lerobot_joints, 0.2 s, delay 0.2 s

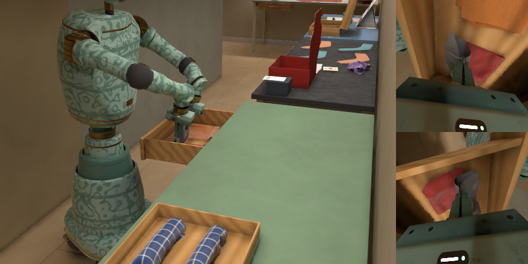R joints 89 20 -113 96 -106 67 147, 399 -34 773, -20 18 -96, -98 0 20, 3. L joints 57 26 -71 99 102 -108 10, 399 61 773, -20 -18 -96, 98 -2 -20, 3. Torso joints 287. Base. Camera 1078 -1700 1512, -31 87 -38, 94 33 0
{"right_j1.pos": 89.4, "right_j2.pos": 19.8, "right_j3.pos": -113.4, "right_j4.pos": 96.5, "right_j5.pos": -106.5, "right_j6.pos": 67.0, "right_j7.pos": 146.7, "right_grip.pos": 3, "left_j1.pos": 56.7, "left_j2.pos": 25.6, "left_j3.pos": -70.8, "left_j4.pos": 99.2, "left_j5.pos": 101.7, "left_j6.pos": -107.9, "left_j7.pos": 10.4, "left_grip.pos": 3, "t1.pos": 286.9, "forward.pos": 0.0, "left.pos": 0.0, "turn_left.pos": 0.0}

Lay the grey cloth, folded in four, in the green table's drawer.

{"right_j1.pos": 87.6, "right_j2.pos": 18.2, "right_j3.pos": -113.5, "right_j4.pos": 90.4, "right_j5.pos": -106.0, "right_j6.pos": 66.1, "right_j7.pos": 143.0, "right_grip.pos": 1, "left_j1.pos": 55.8, "left_j2.pos": 23.6, "left_j3.pos": -69.8, "left_j4.pos": 93.4, "left_j5.pos": 98.4, "left_j6.pos": -105.8, "left_j7.pos": 5.0, "left_grip.pos": 2, "t1.pos": 286.9, "forward.pos": 0.0, "left.pos": 0.0, "turn_left.pos": 0.0}
